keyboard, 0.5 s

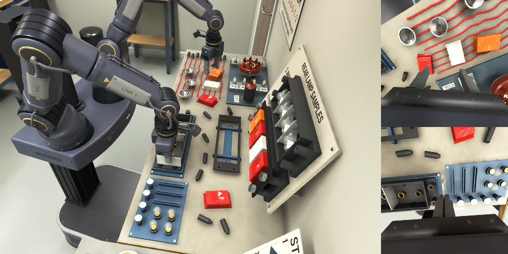R -57 662 579, 0 100 0, -15 0 -99, 1. L 111 640 1115, 0 100 0, 62 0 78, 68. Base. Camera 773, 1 67 74, 100 -2 0

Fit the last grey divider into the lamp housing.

R> d4 f5 w104 x1
